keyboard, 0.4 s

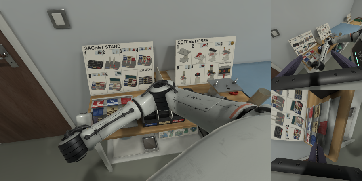R -196 512 320, -12 67 73, 9 74 -66, 3. L -211 108 94, 47 53 70, 85 -7 -52, 128. Base. Camera 570, 0 70 72, 100 0 0

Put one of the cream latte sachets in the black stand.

R> d43 r36 w1 k10 e17 j15 z3
